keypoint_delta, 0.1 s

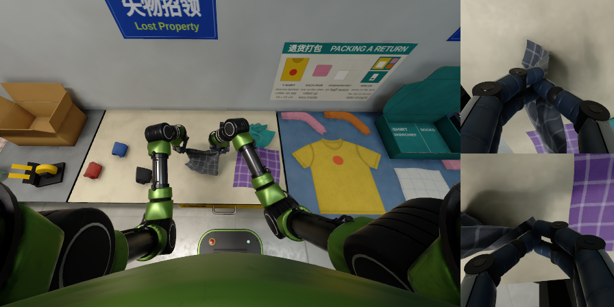R -46 777 430, 1 99 12, 100 0 -5, 0, tips 0 -6 145, 12 4 147, -12 2 145. L -229 777 439, -3 100 2, 47 -1 88, 0, tips 0 5 144, 12 -2 146, -12 -3 147. Base. Head 0 62. Camera 1754, 0 88 47, 100 0 0

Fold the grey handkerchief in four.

R502513521501502494501501494t500529481i500477486m500479488 L503514519499500496499500496t500472481i500524485m500524486 B500500500 E501500
